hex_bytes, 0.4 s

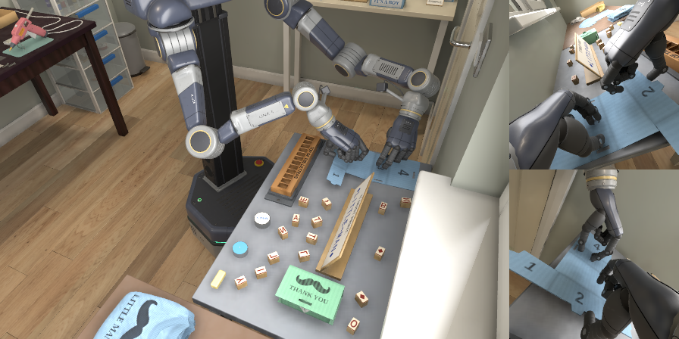R 219 755 820, 4 100 -2, 92 -5 -40, 32, tips 15 14 108, 16 78 107, 6 43 74, -10 40 66, -21 39 60. L 331 761 820, -25 97 2, 33 7 94, 22, tips 14 -28 125, 24 -65 125, 6 -66 126, -10 -40 66, -22 -39 59. Base. Camera 779, -4 69 72, 100 6 0

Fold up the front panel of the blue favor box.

7AA966625800800800B4B8138107ED800800800800800800800800800800800800800800800800800800BF0800800800800800800800800800800800800800800800800800800
